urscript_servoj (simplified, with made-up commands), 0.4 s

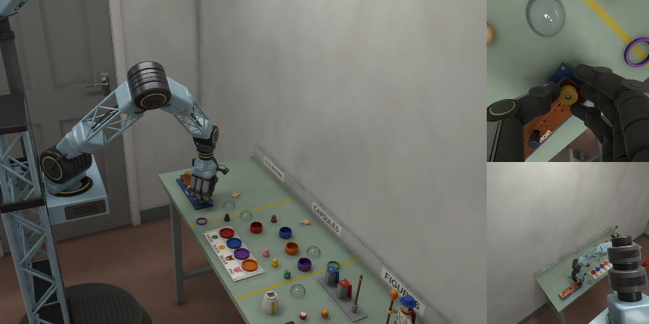R joints 50 45 59 125 122 -46 11, 579 -33 54, -1 -1 -100, -80 -60 1, 27, tips 0 -22 175, 30 17 177, 0 28 180, -30 15 177. Torso joints 460. Base. Camera 16 -1658 1138, 36 80 -47, 92 -40 2
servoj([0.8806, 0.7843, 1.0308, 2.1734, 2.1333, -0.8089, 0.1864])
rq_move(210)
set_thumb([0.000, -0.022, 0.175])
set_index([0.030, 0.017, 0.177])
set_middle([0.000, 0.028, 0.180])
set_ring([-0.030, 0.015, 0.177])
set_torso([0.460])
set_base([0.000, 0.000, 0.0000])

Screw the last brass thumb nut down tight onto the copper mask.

servoj([0.7735, 0.6871, 0.8823, 2.1769, 2.2897, -0.6991, 0.8514])
rq_move(228)
set_thumb([0.000, -0.022, 0.176])
set_index([0.030, 0.020, 0.178])
set_middle([0.000, 0.018, 0.178])
set_ring([-0.030, 0.020, 0.178])
set_base([0.000, 0.000, -0.0026])
